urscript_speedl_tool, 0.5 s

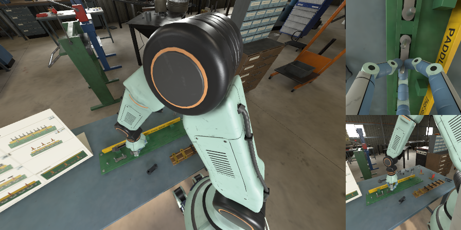R -185 606 243, -8 100 4, -5 -4 100, 2, tips 0 -10 146, 8 5 145, -7 4 145. Base. Head -28 52. Camera 643, 0 79 62, 100 0 0

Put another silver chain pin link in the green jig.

speedl(in_tool([0.001, 0.002, 0.005, 0.39, -0.23, -0.06]), a=5)
rq_move(255)
set_thumb([0.000, -0.003, 0.002])
set_index([0.006, 0.003, 0.004])
set_middle([-0.007, 0.003, 0.005])
set_base([0.000, 0.000, 0.000])
set_head([0.00, 0.00])
